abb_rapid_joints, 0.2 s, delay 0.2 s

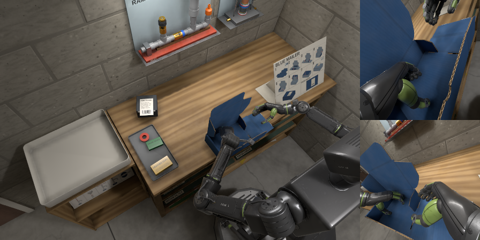R joints 2 47 -11 106 94 -43 22, 441 -183 876, -5 88 -47, 100 3 -4, 52, tips 15 14 124, 21 81 125, 4 81 125, -12 81 122, -28 83 110. L joints 37 24 -57 105 30 -69 24, 453 11 797, 1 -1 -100, -79 61 -1, 66, tips 14 -3 124, 21 -85 125, 4 -83 125, -12 -85 122, -27 -88 109. Torso joints 408. Base. Camera 98 551 1990, 43 -28 -86, -53 -85 0
T_ROB_R: MoveAbsJ [1.9,46.9,-11.4,106.1,93.5,-42.6,21.7], vmax, fine, tool0;
T_ROB_R: g_MoveTo 52.2;
T_ROB_R: Set_thumb [14.9,13.9,124.2];
T_ROB_R: Set_index [20.9,81.2,125.1];
T_ROB_R: Set_middle [3.7,81.0,125.0];
T_ROB_R: Set_ring [-12.4,81.4,121.7];
T_ROB_R: Set_little [-27.6,83.3,109.7];
T_ROB_L: MoveAbsJ [36.6,24.0,-57.0,104.6,30.0,-68.8,23.7], vmax, fine, tool0;
T_ROB_L: g_MoveTo 65.6;
T_ROB_L: Set_thumb [14.1,-3.2,123.9];
T_ROB_L: Set_index [20.8,-84.6,125.3];
T_ROB_L: Set_middle [4.0,-83.0,124.6];
T_ROB_L: Set_ring [-12.4,-85.0,122.0];
T_ROB_L: Set_little [-26.9,-87.7,109.4];
Set_torso [407.8];
Set_base [0.0,0.0,0.0];

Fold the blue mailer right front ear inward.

T_ROB_R: MoveAbsJ [-21.7,56.5,1.2,124.4,91.0,-35.5,26.8], vmax, fine, tool0;
T_ROB_R: g_MoveTo 57.7;
T_ROB_R: Set_thumb [14.8,10.4,124.4];
T_ROB_R: Set_index [20.9,83.6,125.0];
T_ROB_R: Set_middle [3.7,83.0,125.0];
T_ROB_R: Set_ring [-12.4,84.4,121.9];
T_ROB_R: Set_little [-27.8,86.3,108.8];
T_ROB_L: MoveAbsJ [35.0,24.3,-57.8,102.7,28.9,-66.4,23.3], vmax, fine, tool0;
T_ROB_L: g_MoveTo 50.8;
T_ROB_L: Set_thumb [15.1,-12.5,124.7];
T_ROB_L: Set_index [20.8,-81.4,125.5];
T_ROB_L: Set_middle [4.1,-84.3,125.6];
T_ROB_L: Set_ring [-13.2,-86.8,121.5];
T_ROB_L: Set_little [-27.2,-88.2,109.3];
Set_base [0.1,0.1,0.0];
